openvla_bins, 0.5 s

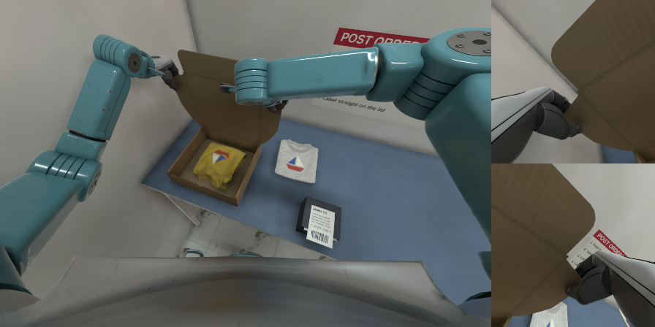R 91 -168 509, 13 35 93, 61 -77 20, 4, tips 15 46 122, 21 59 125, 4 72 124. L -249 -274 581, 6 32 95, -4 95 -32, 14, tips 15 -43 124, 21 -69 125, 4 -75 125. Base. Camera 620, 0 -56 -83

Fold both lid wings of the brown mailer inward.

124 133 126 131 151 173 0 128 127 129 128 128 128 128 128 128 128 134 125 126 106 83 27 128 128 128 128 133 128 128 129 128 128 128 128
